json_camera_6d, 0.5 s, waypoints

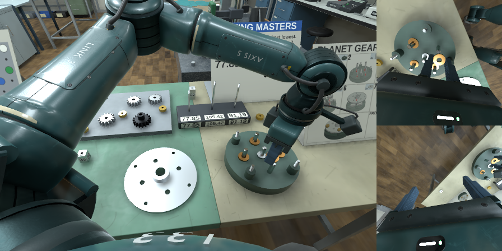R 430 30 129, 0 73 69, -86 -35 37, 110. L 203 68 426, -1 73 69, -66 51 -55, 28. Base. Head 30 43. Camera 444, 0 -73 -69
{"right": {"position": [0.430, 0.030, 0.129], "rotation": [-0.507, 0.591, -0.627, -0.862, -0.347, 0.370], "gripper": 0.110}, "left": {"position": [0.203, 0.068, 0.426], "rotation": [0.749, 0.458, -0.478, -0.662, 0.511, -0.548], "gripper": 0.028}, "base": [0.000, 0.000, 0.000], "head": [0.532, 0.756]}

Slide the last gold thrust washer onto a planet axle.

{"right": {"position": [0.430, 0.029, 0.129], "rotation": [-0.508, 0.591, -0.627, -0.862, -0.348, 0.370], "gripper": 0.110}, "left": {"position": [0.213, 0.078, 0.431], "rotation": [0.745, 0.447, -0.496, -0.667, 0.507, -0.545], "gripper": 0.019}, "base": [0.000, 0.000, 0.000], "head": [0.531, 0.755]}
